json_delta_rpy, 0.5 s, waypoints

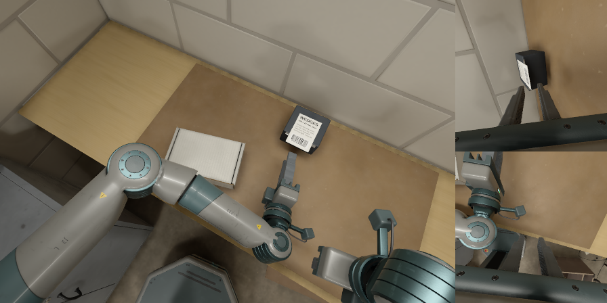R 459 -289 215, 0 0 -100, 0 -100 0, 31. L 703 -163 109, 94 3 -34, -34 5 -94, 30. Base. Camera 434 -85 764, 33 15 -93, 37 -93 -1

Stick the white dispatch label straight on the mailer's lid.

{"right": {"position": {"x": 0.0, "y": -0.2, "z": -0.1}, "rotation": {"roll": -0.1, "pitch": 0.0, "yaw": 0.0}}, "left": {"position": {"x": 62.4, "y": -11.8, "z": -15.3}, "rotation": {"roll": -1.8, "pitch": -9.6, "yaw": 1.4}}, "base": {"forward": -0.1, "left": -0.2, "turn_left": 0.0}}
